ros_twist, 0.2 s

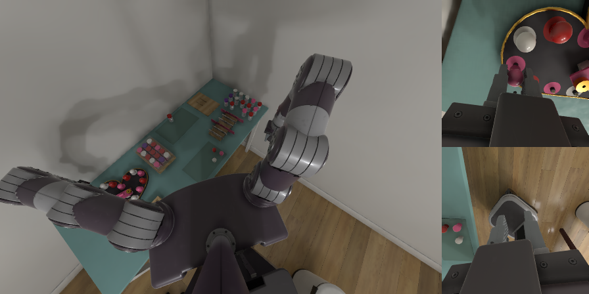R 297 -385 204, 0 0 -100, -65 -76 0, 28. L 337 601 55, 0 0 -100, -52 -86 0, 25. Base. Head -17 63. Camera 2 -17 888, 43 -14 -89, -30 -95 0

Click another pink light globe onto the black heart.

right_twist: {linear: {x: 0.000, y: 0.000, z: 0.000}, angular: {x: 0.00, y: 0.00, z: 0.00}}
right_gripper: {position: 0.028}
left_twist: {linear: {x: -0.003, y: 0.001, z: -0.054}, angular: {x: 0.00, y: 0.00, z: 0.00}}
left_gripper: {position: 0.000}
cmd_vel: {linear: {x: 0.000, y: 0.000}, angular: {z: 0.00}}
head: {pan: 0.00, tilt: 0.00}
